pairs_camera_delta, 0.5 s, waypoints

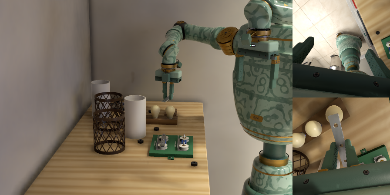R 99 -5 1992, 0 96 28, 92 11 -37, 18. L 325 -51 1305, 0 96 28, -64 -21 74, 110. Base. Camera 1593, 0 -96 -28

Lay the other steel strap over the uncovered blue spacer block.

R: position x=+42 y=+65 z=-183 rotation rx=-0.2 ry=-16.2 rz=-4.9 grip=-8 | L: position x=+0 y=+0 z=+0 rotation rx=+0.1 ry=+0.0 rz=+0.0 | base forward=+0 left=+0 turn_left=+0.0
